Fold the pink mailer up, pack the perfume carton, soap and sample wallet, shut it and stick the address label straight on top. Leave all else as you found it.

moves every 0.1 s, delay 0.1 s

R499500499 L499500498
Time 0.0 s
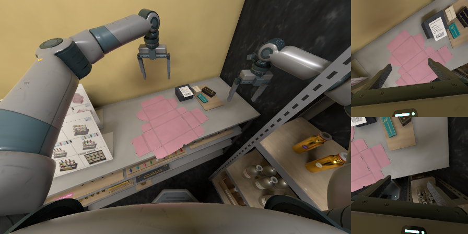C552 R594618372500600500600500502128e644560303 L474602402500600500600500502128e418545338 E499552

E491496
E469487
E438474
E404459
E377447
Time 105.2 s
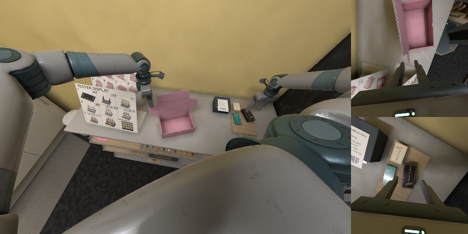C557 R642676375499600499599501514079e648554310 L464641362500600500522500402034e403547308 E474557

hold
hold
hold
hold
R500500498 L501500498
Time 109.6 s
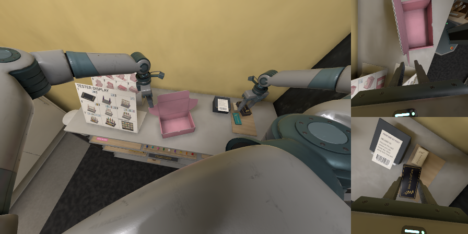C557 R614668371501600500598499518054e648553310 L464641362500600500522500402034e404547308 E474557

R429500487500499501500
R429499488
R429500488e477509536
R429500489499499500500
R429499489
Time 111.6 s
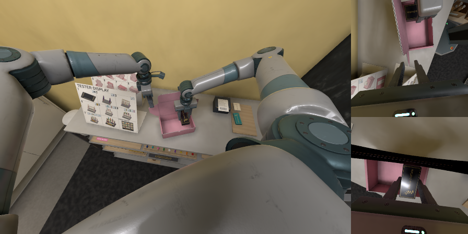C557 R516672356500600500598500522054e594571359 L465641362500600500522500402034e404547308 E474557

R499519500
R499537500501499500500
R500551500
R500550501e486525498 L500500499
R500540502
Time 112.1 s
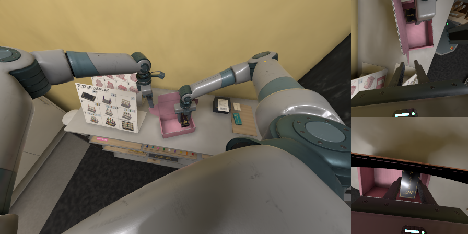C557 R516683357500600500597500523054e591577358 L465641362500600500522500402034e405547308 E474557

R499529502
R499516500
hold
R500501499
R500501499500500500500
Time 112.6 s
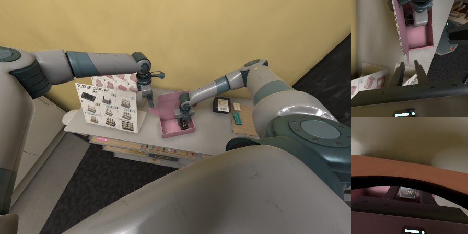C557 R516695358500600500597500523054e588583357 L465641362500600500522500402034e405547308 E474557

hold
hold
R500500499
hold
hold
hold
R499500499500500500510
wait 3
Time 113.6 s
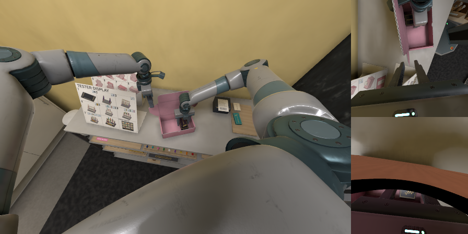C557 R516695358500600500597500523064e588583357 L465641362500600500522500402034e405547308 E474557

R500499498
R500481498
R500457498
R503437500e517464504
R509433500500501500500e520460502
R528448501500502499500
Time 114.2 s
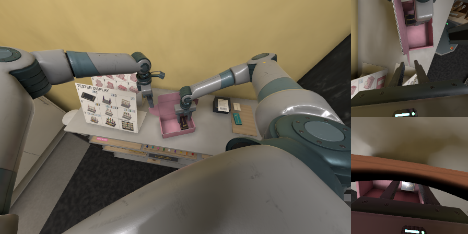C557 R516679358500600501597500523064e592577358 L465641362500600500522500402034e405547308 E474557

R548469503499504499503
R565488506499505499500
R571497509500506500500
R571500513500506500500
R570500516500506500500
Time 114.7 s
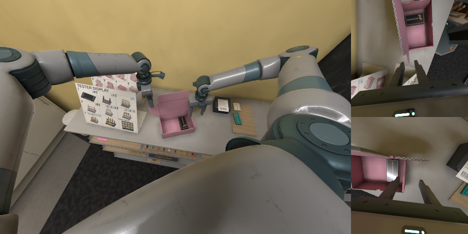C557 R543668362500600500599500515067e618565346 L465641362500600500522500402034e404547308 E474557

R568500519500506500500e541486466
R568500522500506499503e536485468
R567500525500506499500e530487471
R566500527501506499500e525489474
R566500528501506500500
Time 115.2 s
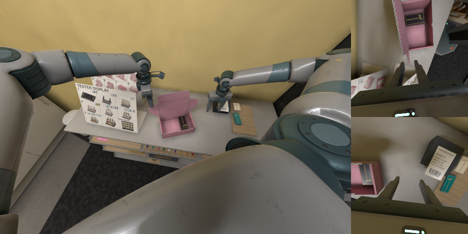C557 R570668371500600500600500507070e632560334 L464641362500600500522500402034e404547308 E474557

R566500529501506500500
R566499529500506500500
R565499529500506499503
R565502528500506499500
R565507528501506499500
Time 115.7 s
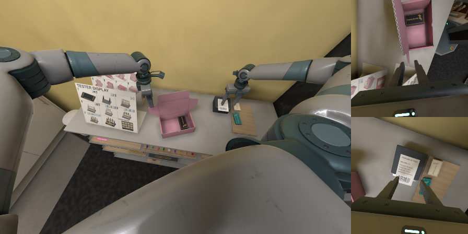C557 R599668385500600499600500498073e640557324 L464641362500600500522500402034e404547308 E474557

R564515525501506499500
R561522522501505499500
R544520515501504499500
R524512507
hold
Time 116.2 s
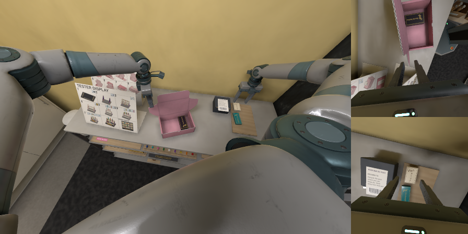C557 R624675395500600500599500490073e639559325 L464641362500600500522500402034e404547308 E474557

hold
hold
R499516499500501500500
R499531500500502500500e485511517
R499538500
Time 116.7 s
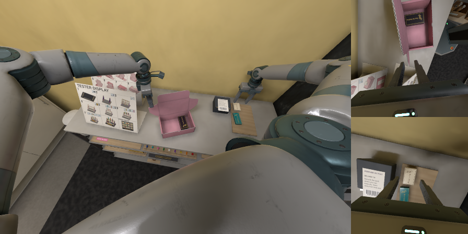C557 R625680395500600500599500489073e637561328 L464641362500600500522500402034e404547308 E474557

R499532500
R499527499
R500524497
R499516498
hold
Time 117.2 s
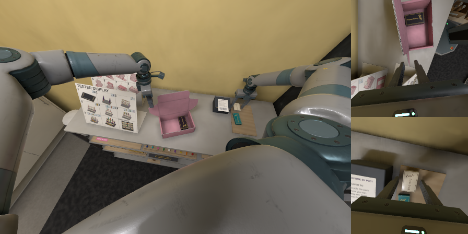C557 R625693395500600500599500488073e631568333 L464641362500600500522500402034e404547308 E474557

hold
hold
R500500499500500500472
hold
hold
hold
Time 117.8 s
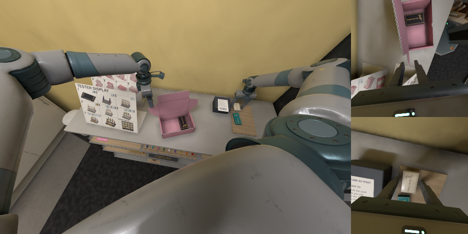C557 R625693395500600500599500488073e631568333 L464641362500600500522500402034e404547308 E474557

hold
R499499498
hold
hold
hold
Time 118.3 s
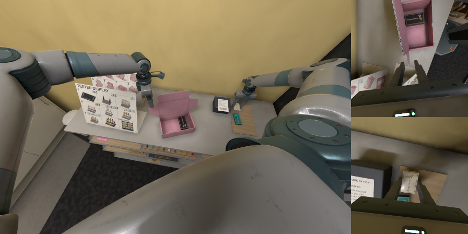C557 R625693395500600500599500488049e631568333 L464641362500600500522500402034e404547308 E474557

hold
R499474499
R497449498
R488433493501499500500
R474437486500498500500
R456457479500496500500
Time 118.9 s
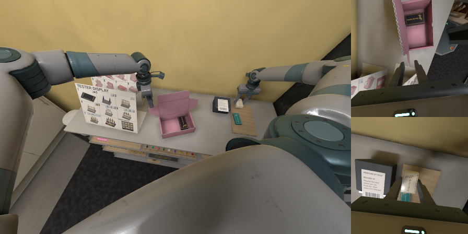C557 R621674394500600501599500489049e639559325 L464641362500600500522500402034e404547308 E474557

R442478473499495500500
R433493470499495500500
R430499469499495500500
R430500468499495501500e490500515
R431501467500494501500e487503517
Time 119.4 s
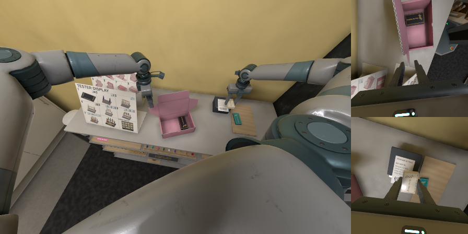C557 R597668383501600500600499496049e641557323 L464641362500600500522500402034e404547308 E474557

R431500467500494501500e483505521
R431500467500494501500e479506525
R430500468499495501500e474508529
R430500471500495500500e468511533
R429500472499494500500e462513536
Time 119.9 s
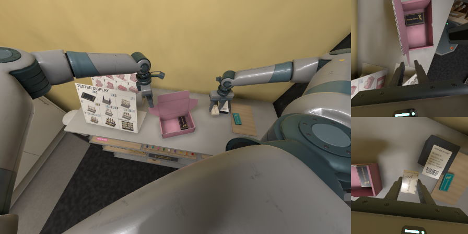C557 R563668368500600501600500505049e630560336 L464641362500600500522500402034e404547308 E474557

R429500474500494500500e457514537
R428499477500494501500e451513538
R427499479500495501500e445513538
R426499482500495501500e439513537
R425499484500494500500e435513535
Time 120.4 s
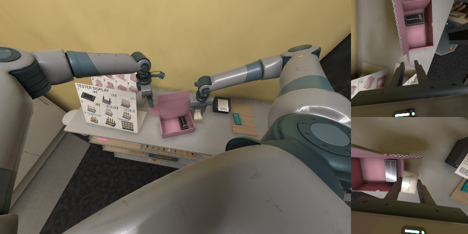C557 R531668358500600500599500513049e608566352 L464641362500600500522500402034e404547308 E474557

R426499485500494500500e432513531
R427501485500494500500e430512527
R433509486500495501500e434515520
R442516488500496501500e441518513
R463515492e462515506
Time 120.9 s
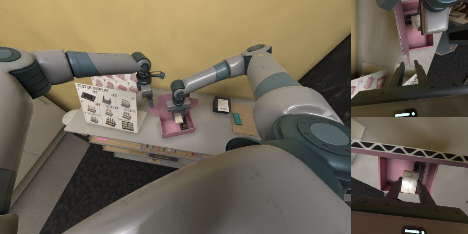C557 R503669353501600500598499521049e584571362 L465641362500600500522500402034e405547308 E474557

Re482507502
hold
hold
hold
hold
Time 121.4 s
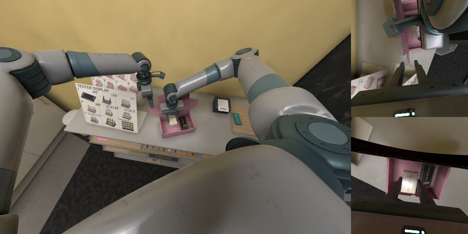C557 R496673352500600500597500522049e574575364 L465641362500600500522500402034e405547308 E474557

hold
R499519500
R499537501
R499551501
R499550502e488526494
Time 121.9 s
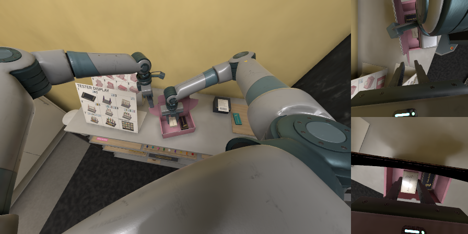C557 R496683352500600500597500522049e573581362 L465641362500600500522500402034e405547308 E474557

R499541501e488519496
R499530502e491514497
R499516501
R500507500
hold
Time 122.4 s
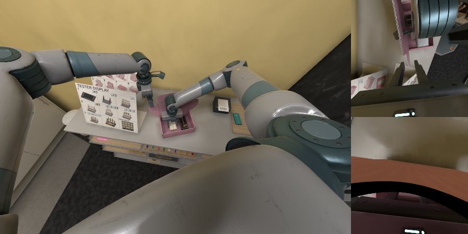C557 R496695353500600500597500522049e570587361 L465641362500600500522500402034e405547308 E474557

hold
hold
R500500499
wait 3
R500501499500500500510
hold
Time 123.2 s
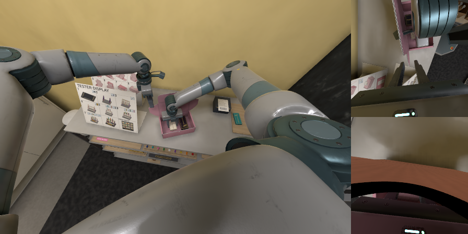C557 R496695353500600500597500522060e570587361 L465641362500600500522500402034e405547308 E474557

hold
R499500499
R499491499
R500469499
R501447499
R504435499e514461509
